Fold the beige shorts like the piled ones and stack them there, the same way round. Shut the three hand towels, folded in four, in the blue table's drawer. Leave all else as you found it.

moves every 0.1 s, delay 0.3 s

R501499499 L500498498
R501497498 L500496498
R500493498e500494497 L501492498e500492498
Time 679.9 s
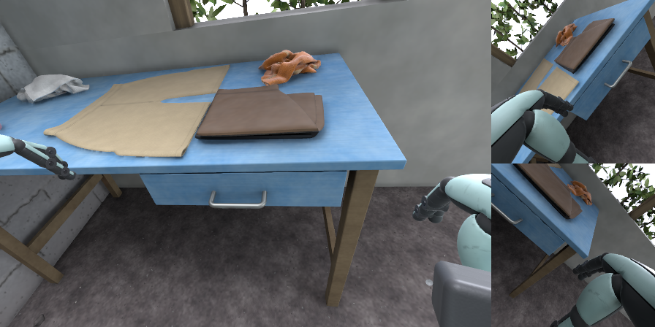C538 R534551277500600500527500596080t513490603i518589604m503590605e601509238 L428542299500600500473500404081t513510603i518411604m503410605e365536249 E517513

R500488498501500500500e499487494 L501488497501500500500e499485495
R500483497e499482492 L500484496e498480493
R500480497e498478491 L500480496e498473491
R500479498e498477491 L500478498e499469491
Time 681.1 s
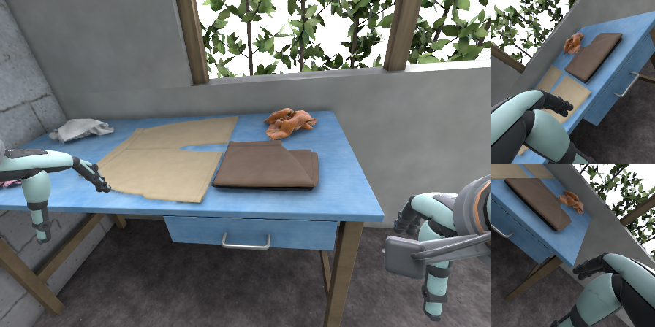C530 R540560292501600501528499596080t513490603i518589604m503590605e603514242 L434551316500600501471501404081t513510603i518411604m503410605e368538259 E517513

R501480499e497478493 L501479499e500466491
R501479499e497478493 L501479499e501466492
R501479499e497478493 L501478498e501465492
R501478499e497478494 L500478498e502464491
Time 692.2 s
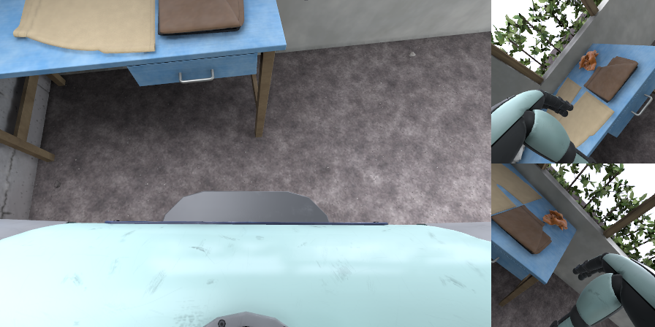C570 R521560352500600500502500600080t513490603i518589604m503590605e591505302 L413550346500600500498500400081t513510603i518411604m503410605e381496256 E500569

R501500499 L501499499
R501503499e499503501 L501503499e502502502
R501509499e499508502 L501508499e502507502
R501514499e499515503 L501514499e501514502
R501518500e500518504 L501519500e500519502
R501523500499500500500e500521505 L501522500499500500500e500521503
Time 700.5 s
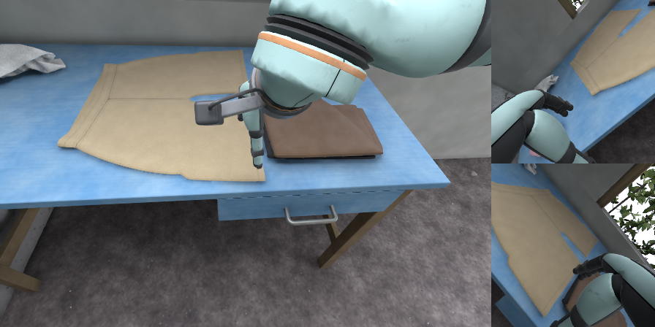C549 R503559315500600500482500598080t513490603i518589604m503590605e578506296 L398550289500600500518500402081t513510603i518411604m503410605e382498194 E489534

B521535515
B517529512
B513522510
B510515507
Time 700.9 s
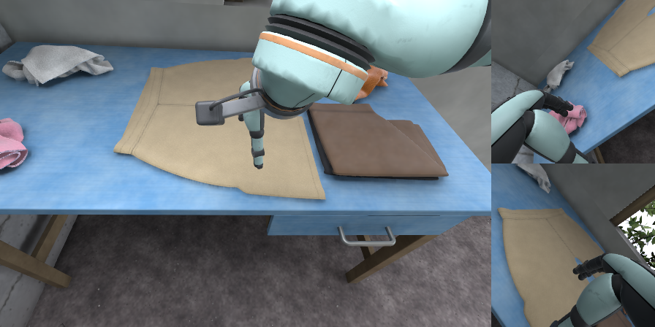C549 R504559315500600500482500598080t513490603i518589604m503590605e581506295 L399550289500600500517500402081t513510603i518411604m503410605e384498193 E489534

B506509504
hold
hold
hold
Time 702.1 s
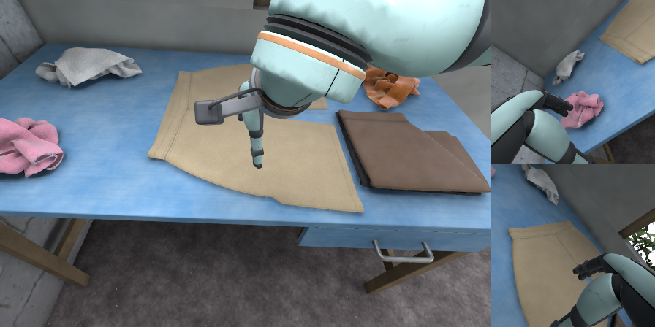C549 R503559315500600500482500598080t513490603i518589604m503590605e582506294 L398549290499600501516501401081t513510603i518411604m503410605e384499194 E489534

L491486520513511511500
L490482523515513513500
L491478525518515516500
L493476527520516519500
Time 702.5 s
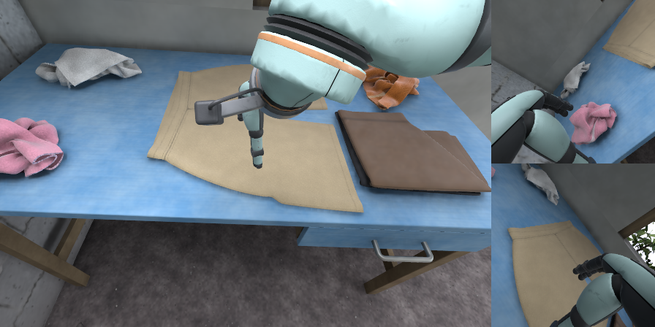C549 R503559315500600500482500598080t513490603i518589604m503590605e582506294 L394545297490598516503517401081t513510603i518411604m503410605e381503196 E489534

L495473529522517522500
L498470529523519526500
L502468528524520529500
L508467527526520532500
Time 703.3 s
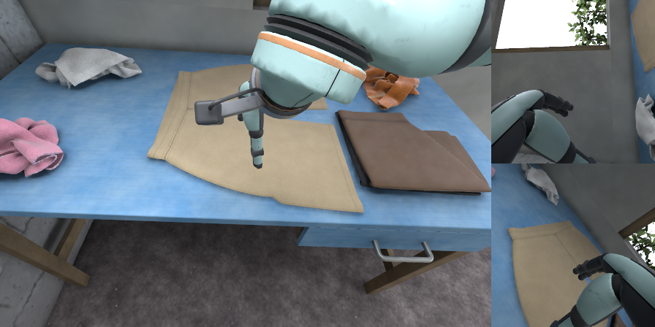C549 R503559315500600500482500598080t513490603i518589604m503590605e582506294 L392521324463545582431545444081t513510603i518411604m503410605e370518207 E489534

L540479512532518548500
L545486509534517550500
L548495507535517552500e500521539
L550505505535516552500e503518540
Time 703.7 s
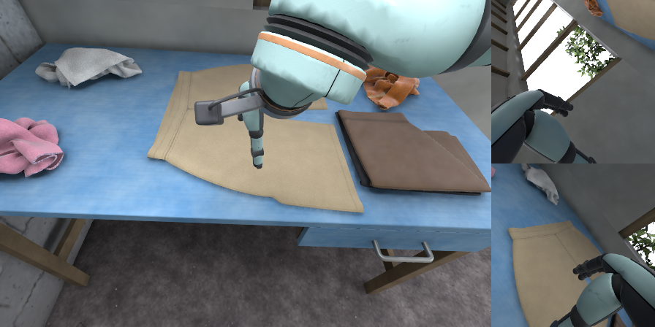C549 R503559315500600500482500598080t513490603i518589604m503590605e582506294 L402509332478491597403513479081t513510603i518411604m503410605e367525216 E489534

L551514504534516552500e507515539
L550522504534516552500e510511539
L546530505533516551500e513509539
L541536506530517550500e516508539
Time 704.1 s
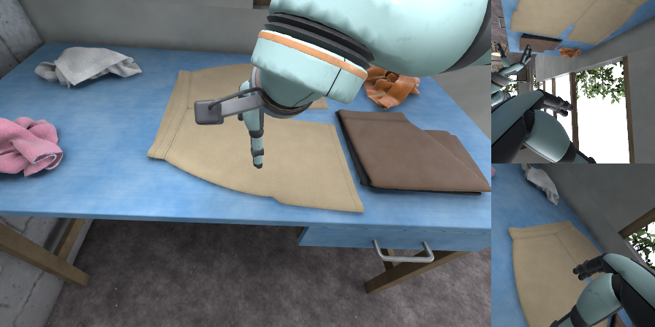C549 R503559315500600500482500598080t513490603i518589604m503590605e582505294 L428506335538442572422438490081t513510603i518411604m503410605e369534236 E489534

L536540509528517550500e519506539
L529540511526517549500e521501536
L522539513523516547500e522499533
L516535514521515546500e524498532
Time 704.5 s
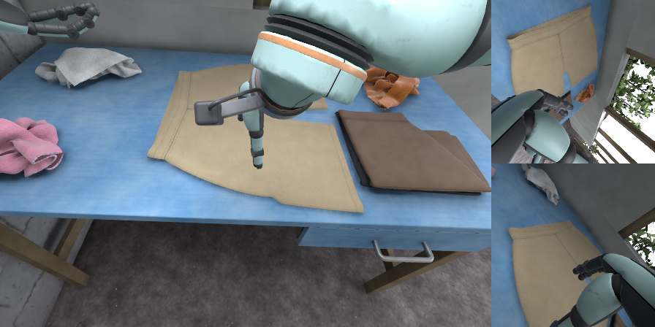C549 R503559315500600500482500598080t513490603i518589604m503590605e582506294 L449522336590467529479410462081t513510603i518411604m503410605e375537252 E489534

L511531515519514544500e525497530
L506525516516513541500e525495526
L502519516513511538500e525494524
L500514515511509536500e525495522
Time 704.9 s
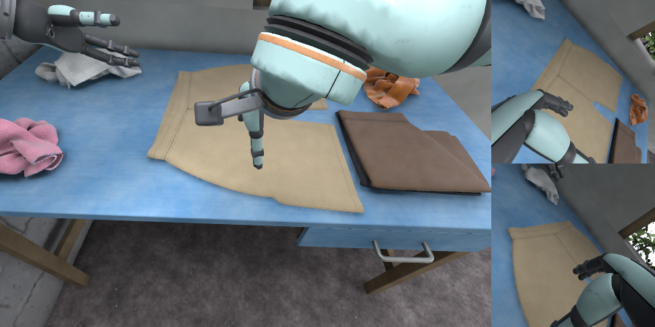C549 R503559315500600500482500598080t513490603i518589604m503590605e582506294 L458542342595530503524431431081t513510603i518411604m503410605e385537265 E489534

L498508514510508533500e524495519
L497502513509507529500e522495516
L497499510507506526500e520495513
L498498508506504523500e519496512
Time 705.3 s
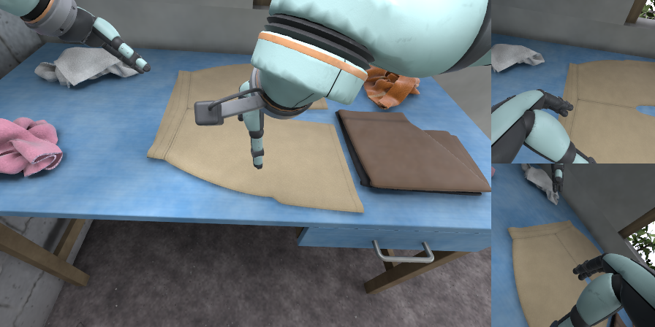C549 R503559315500600500482500598080t513490603i518589604m503590605e582505294 L457552349564577499540465415081t513510603i518411604m503410605e395534274 E489534

L498496507505503519500e516498510
L498495506504503515500e513499508
L499495504503502511500e511498506
L499495502502501508500e508498504
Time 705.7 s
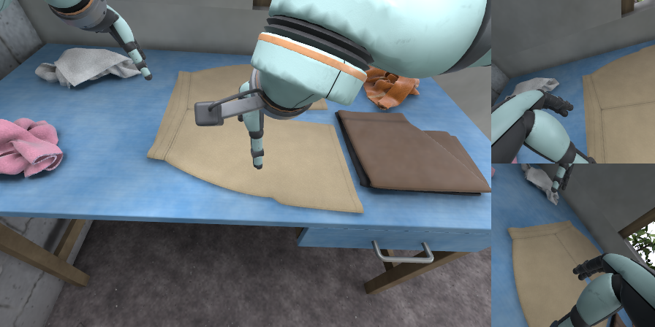C549 R503559315500600500482500598080t513490603i518589604m503590605e582506294 L455553354532595504541490409081t513510603i518411604m503410605e403532279 E489534

L499497499501500505500e505501503
hold
L500498499
hold
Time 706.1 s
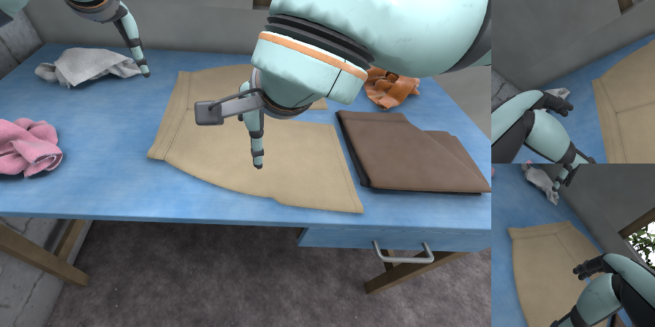C549 R503559315500600500482500598080t513490603i518589604m503590605e582506294 L454552356517598506539499408081t513510603i518411604m503410605e406531280 E489534

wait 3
L500498498
L500497498
L500497498
hold
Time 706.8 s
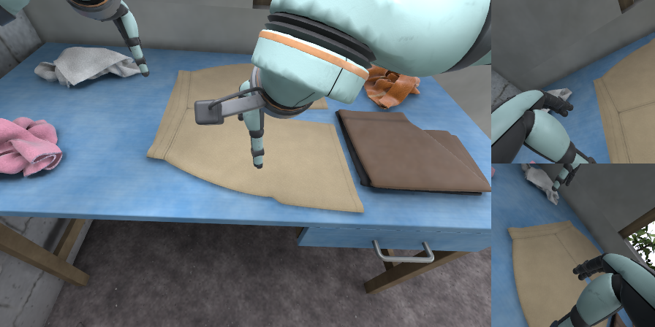C549 R503559315500600500482500598080t513490603i518589604m503590605e582505294 L454551356516599507539500408081t513510603i518411604m503410605e406531280 E489534

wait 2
R500499498
R500500497498501501500
R500502494494502503500
R499504491491503504500e502503501
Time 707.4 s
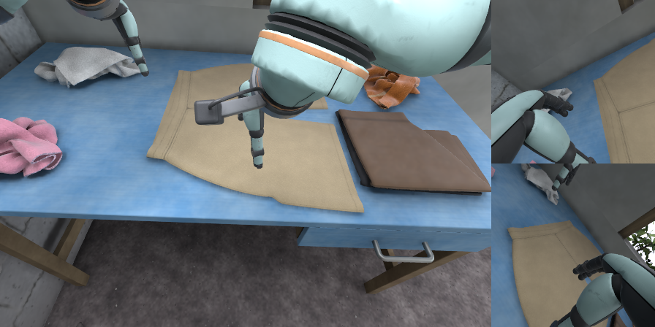C549 R503559315500600500482500598080t513490603i518589604m503590605e582505294 L454551356516599507539500408081t513510603i518411604m503410605e406531280 E489534

R498505489488505505500e502502501
R497505486485507506500e503503501
R496505482482508508500e504507502
R495504480480509510500e506509502
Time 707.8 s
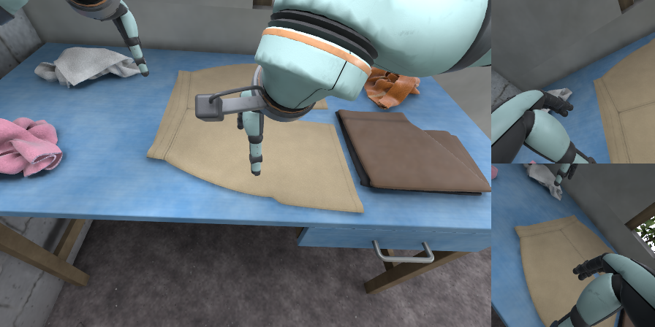C549 R502562311494599487487512598080t513490603i518589604m503590605e583507294 L454551356516599507539500408081t513510603i518411604m503410605e406531280 E489534

R493502478477511511500e505507501
R491498475473514512500e506508501
R489493475470516513500e506511502
R487487476467518513500e509510501
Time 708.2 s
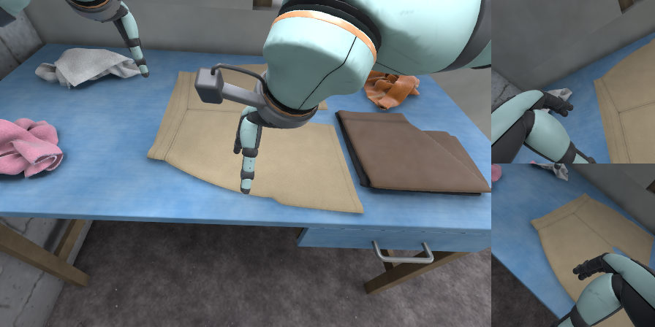C549 R499564302476589460497540591080t513490603i518589604m503590605e585509294 L454552356516599507539500408081t513510603i518411604m503410605e406531280 E489534

R486482477464520514500e508512501
R484475481461523514500e509513501
R483468488459525514500e510512500
R483462495456526514500e509510499
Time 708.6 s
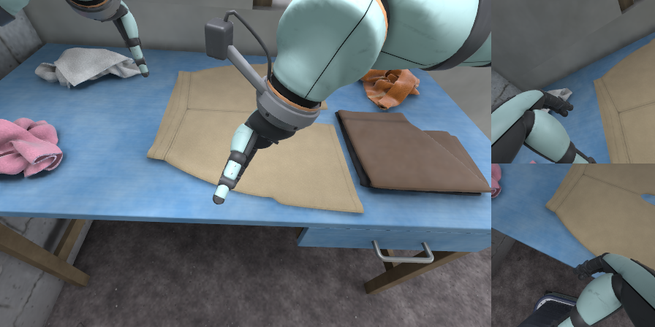C549 R493558291445554436506579561080t513490603i518589604m503590605e589513294 L454551356516599507539500408081t513510603i518411604m503410605e406531280 E489534

R485457504453528513500e511513499
R488454515450529512500e510514499
R492454526447529511500e511513498
R496456538445529511500e512513497
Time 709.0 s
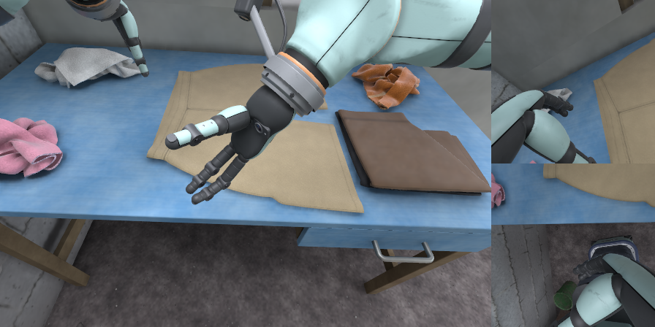C549 R484540289415498448499600497080t513490603i518589604m503590605e594517293 L454551356516598507539500408081t513510603i518411604m503410605e406531280 E489534

R503460547444528511500e512514497
R510468554441527510500e511514497
R516476559439525510500e511512496 Le502499501
R522487561439524511500e511512497
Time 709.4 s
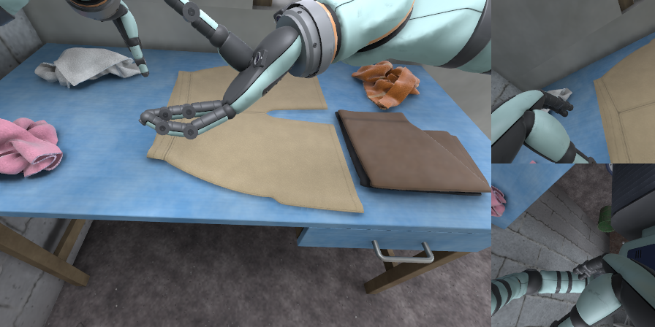C549 R482520307408463508468565431080t513490603i518589604m503590605e599521291 L454551356516599507539500408081t513510603i518411604m503410605e406531280 E489534

R524498565441525509500e509513497
R524507567445529506500e504509500
R528515566447532504500e500510503 Le502501501
R533519559448533506500e499510504
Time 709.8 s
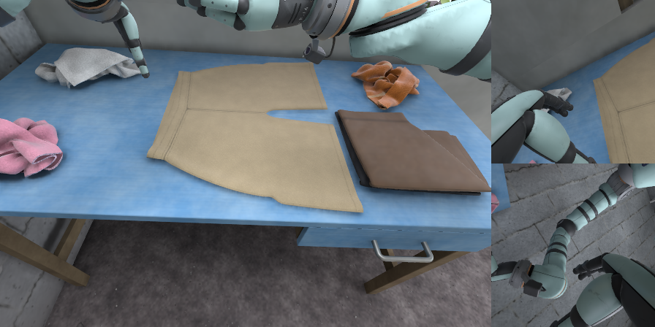C549 R492515337427487567434485426080t513490603i518589604m503590605e603525289 L454551356516599507539500408081t513510603i518411604m503410605e406530280 E489534

R539520551450534510500e499511504
R542523541453534513500e499512504
R544525532456535515500e498509504
R544524524460535515500e498509504
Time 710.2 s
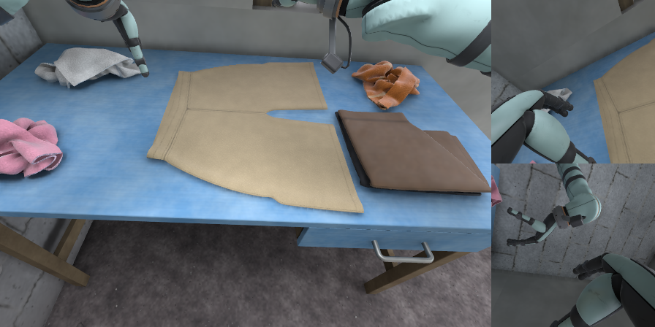C549 R508526364463545582419442495080t513490603i518589604m503590605e604528290 L454551356516599507539500408081t513510603i518411604m503410605e406530280 E489534

R543523516464534515500e497507504
R541522509468534515500e497507504
R539519504472533513500e497507504
R536518500476531511500e497507504
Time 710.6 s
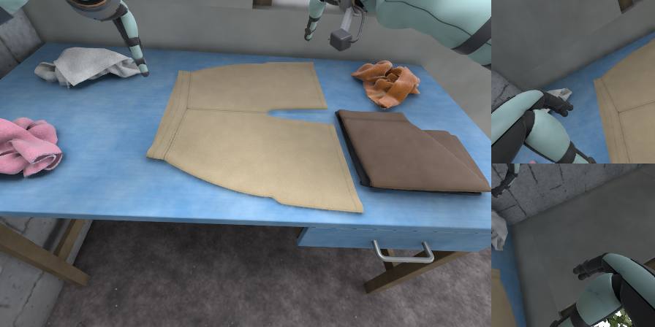C549 R528539374483583554450446568080t513490603i518589604m503590605e604532290 L454551356516599507539500408081t513510603i518411604m503410605e406530280 E489534

R533515498479529509500e496506504
R530512495482527508500e497507504
R527510494485524506500e497504503
R524509494488521504500e497504503
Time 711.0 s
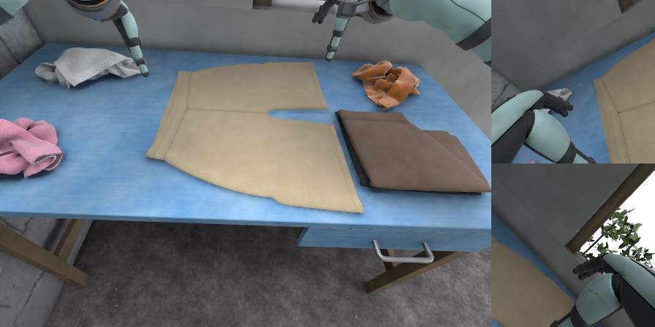C549 R544548374484595527498473596080t513490603i518589604m503590605e604535290 L454552356516599507539500408081t513510603i518411604m503410605e405530280 E489534

R520505494491518503500e497504503
R517505494492515502500e496507505
R513502495494512501500e496504504
R509501496496509501500e497503503
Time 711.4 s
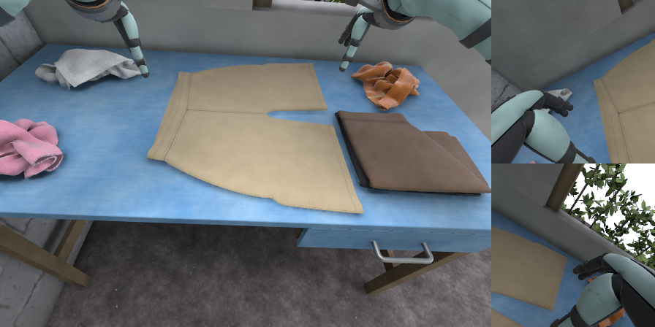C549 R555553372482597514531493595080t513490603i518589604m503590605e604536291 L454552356516599507539500408081t513510603i518411604m503410605e405530280 E489534

R506499496498506500500
R503499497499503500500
hold
hold
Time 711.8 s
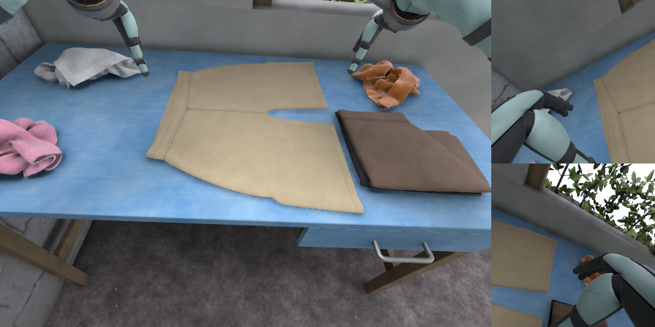C549 R560554370481598510545500589080t513490603i518589604m503590605e604536290 L454551355516599507539500408081t513510603i518411604m503410605e405530280 E489534

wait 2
R499497498
R498496498
hold
R499498498
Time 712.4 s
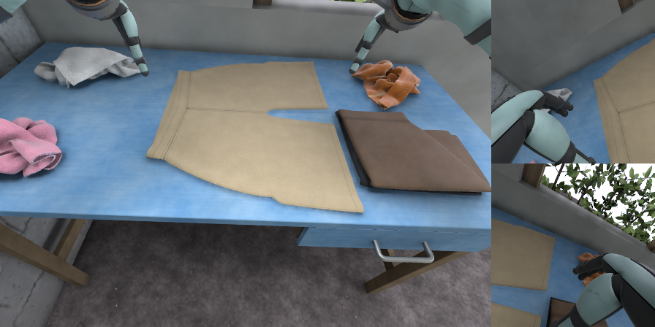C549 R560554369481598509545500589080t513490603i518589604m503590605e604536290 L454551355516599507539500408081t513510603i518411604m503410605e405530280 E489534

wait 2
B501500500
B508499499
B519497498
B531495496
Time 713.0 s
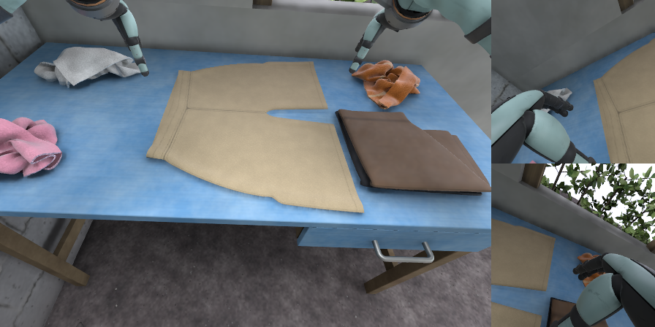C549 R560554369481598510545500589080t513490603i518589604m503590605e604536291 L454551355516599507539500408081t513510603i518411604m503410605e405530280 E489534

B541493494
B547492494
B550492494
B549492493
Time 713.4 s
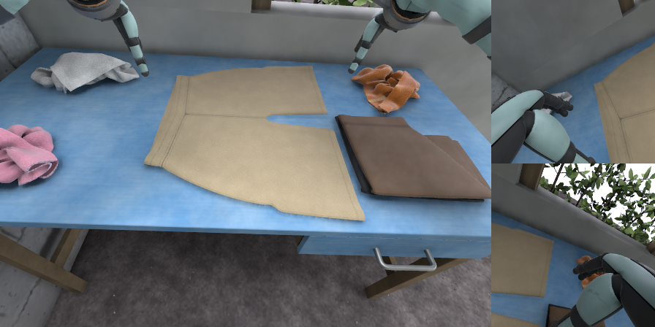C549 R560553370481598510545500589080t513490603i518589604m503590605e604537295 L454551357516598507539500408081t513510603i518411604m503410605e406531284 E489534

B544492494
B536493495
B526496497
B514498498
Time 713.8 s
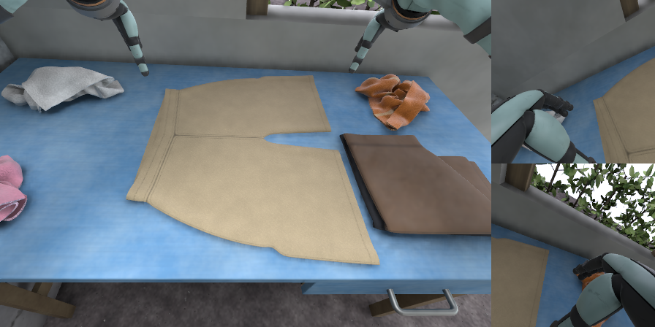C550 R560554369481598509545500589080t513490603i518589604m503590605e605536292 L454551355516599507539500408081t513510603i518411604m503410605e406530281 E489534

hold
hold
hold
hold
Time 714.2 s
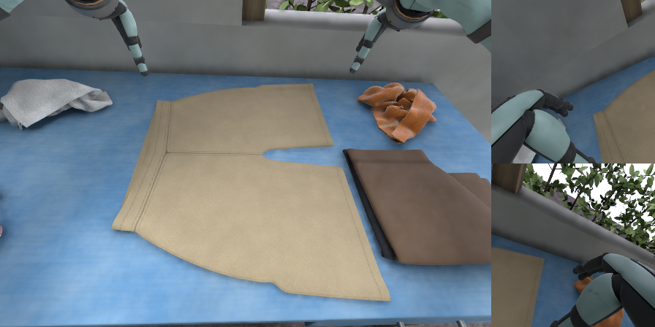C550 R560554368481598509545500589080t513490603i518589604m503590605e605535288 L454551354516599506539500408081t513510603i518411604m503410605e405529278 E489534

hold
hold
hold
hold
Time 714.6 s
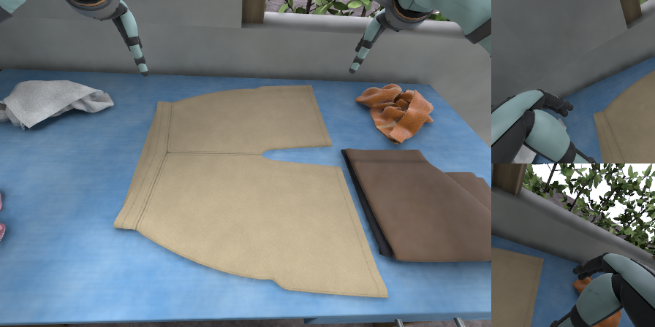C549 R560554370481598509545500589080t513490603i518589604m503590605e604536291 L454551356516599507539500408081t513510603i518411604m503410605e406530280 E489534

hold
hold
R499503500 L499503500e501498501
R499511500e498513505 L499512500e498498501
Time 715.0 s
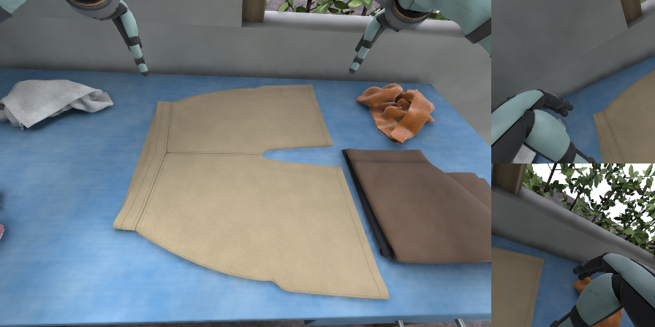C549 R560553369481598510545500589080t513490603i518589604m503590605e604536291 L454551355516599507539500408081t513510603i518411604m503410605e405530280 E489534

R499520500499500500500e500520507 L499520501499500500500e496502502
R499525501e501525508 L499526501e495508504
R499526501e501528508 L499526501e494513505
R499520500e502524507 L499520499e495513504
